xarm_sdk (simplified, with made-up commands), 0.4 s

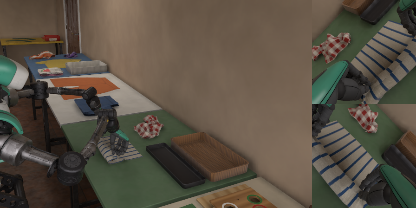R 575 -114 42, -25 1 -97, 94 26 -24, 0, tips 14 41 125, 20 54 126, 4 54 125, -13 56 122, -30 58 110. L 578 94 52, -26 1 -97, -94 24 25, 0, tips 15 -46 124, 23 -53 127, 4 -52 124, -13 -54 122, -29 -58 110. Base. Camera 104 -1391 768, 45 83 -33, 88 -47 3
right.set_servo_cartesian([574.7, -113.9, 42.0, -165.8, -4.0, 104.3])
right.set_gripper_position(0)
right.move_thumb(13.6, 41.3, 124.6)
right.move_index(20.1, 54.5, 126.0)
right.move_middle(3.6, 54.4, 125.5)
right.move_ring(-12.9, 55.8, 122.1)
right.move_little(-29.6, 58.3, 110.5)
left.set_servo_cartesian([577.9, 94.3, 51.8, 165.2, -3.3, -103.7])
left.set_gripper_position(0)
left.move_thumb(14.6, -46.4, 123.5)
left.move_index(23.2, -53.2, 126.6)
left.move_middle(4.0, -51.6, 124.3)
left.move_ring(-12.6, -53.8, 122.0)
left.move_little(-29.5, -58.2, 110.2)
base.move(0.0, 0.0, 0.0)

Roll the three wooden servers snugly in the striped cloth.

right.set_servo_cartesian([574.7, -113.9, 41.9, -165.8, -4.0, 104.3])
right.set_gripper_position(327)
right.move_thumb(15.1, 21.1, 124.4)
right.move_index(20.6, 73.0, 125.2)
right.move_middle(4.7, 73.4, 125.5)
right.move_ring(-12.7, 73.3, 121.6)
right.move_little(-27.3, 74.2, 109.5)
left.set_servo_cartesian([577.9, 94.3, 51.6, 165.2, -3.3, -103.7])
left.set_gripper_position(319)
left.move_thumb(15.3, -21.2, 124.1)
left.move_index(21.3, -72.2, 125.5)
left.move_middle(3.7, -72.4, 125.0)
left.move_ring(-12.6, -72.5, 121.9)
left.move_little(-27.6, -74.9, 108.8)
base.move(-0.1, 0.0, 0.0)
